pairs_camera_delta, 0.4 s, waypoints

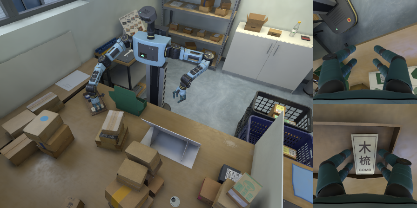R -530 29 1569, -3 70 72, 55 61 -57, 61, tips 19 -39 131, 19 38 131, -19 38 131, -19 -38 132. L 182 -45 1483, -19 63 75, 60 68 -42, 39, tips 18 27 131, 19 -28 131, -19 -28 131, -19 28 131. Base. Camera 1186, 3 -70 -72

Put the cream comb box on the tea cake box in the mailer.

R: position x=-1 y=+3 z=+3 rotation rx=-0.2 ry=-0.1 rz=+0.1 grip=-10 thumb thumb_x=+0 thumb_y=+5 thumb_z=+0 index index_x=+0 index_y=-5 index_z=+0 middle middle_x=+0 middle_y=-5 middle_z=+0 ring ring_x=+0 ring_y=+5 ring_z=+0 | L: position x=+0 y=+0 z=+0 grip=+1 thumb thumb_x=+0 thumb_y=+0 thumb_z=+0 index index_x=+0 index_y=+0 index_z=+0 middle middle_x=+0 middle_y=+0 middle_z=+0 ring ring_x=+0 ring_y=+1 ring_z=+0 | base forward=+0 left=+0 turn_left=+0.0
